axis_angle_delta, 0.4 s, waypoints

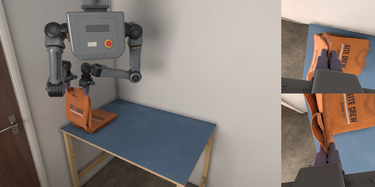R 156 113 370, 23 10 -97, 65 -76 8, 8. L 326 260 369, 23 9 -97, 65 -76 8, 8. Base. Camera -1261 83 892, 89 -26 -37, -28 -96 -1

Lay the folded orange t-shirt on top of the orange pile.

right position: 0.3 -0.3 0.4; rotation: -0.83 -0.56 -0.01 0.8; gripper: 0.7
left position: 0.3 -0.5 0.2; rotation: -0.51 -0.86 0.03 0.9; gripper: 0.7
base: 0.0 0.0 0.0
